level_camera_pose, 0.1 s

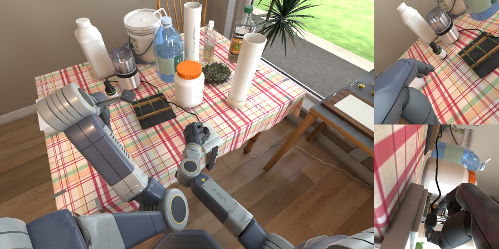R 69 602 426, 68 41 61, -61 -17 78, 16, tips 15 25 124, 15 68 126, 6 45 63, -10 43 56, -22 41 51. L -240 431 345, -3 100 9, 34 9 -93, 96, tips 15 19 119, 21 -113 121, 4 -113 122, -12 -114 117, -28 -111 97. Base. Head 0 53. Camera 663, 0 80 60, 100 0 0
R517651356568541561439483578016t500500500i500500500m500500500r500500500l500500500 L440608336497600509534509407096t500500500i500500500m500500500r500500500l500500500 B500500500 E500500

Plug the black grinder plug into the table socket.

R518647355568541561439483578022t500497500i500504500m500499505r500498503l500499503 Lt500501500i500498499l500499500
